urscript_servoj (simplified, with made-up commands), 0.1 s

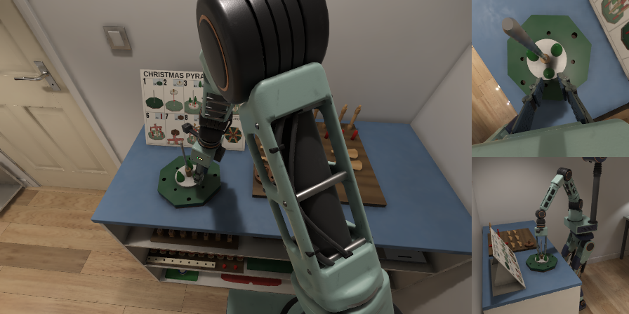R joints -40 34 -12 109 34 31 -73, 453 301 73, 7 24 -97, 96 -27 0, 36. Torso joints 406. Base. Head 5 48. Camera -2 142 680, 67 6 -74, 9 -100 0
servoj([-0.6948, 0.5926, -0.2121, 1.9111, 0.5964, 0.5364, -1.2678])
rq_move(189)
set_torso([0.406])
set_base([0.000, 0.000, 0.0000])
set_head([0.0891, 0.8386])

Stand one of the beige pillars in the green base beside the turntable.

servoj([-0.6245, 0.5316, -0.2051, 1.9784, 0.6016, 0.5357, -1.3195])
set_head([0.0892, 0.8371])
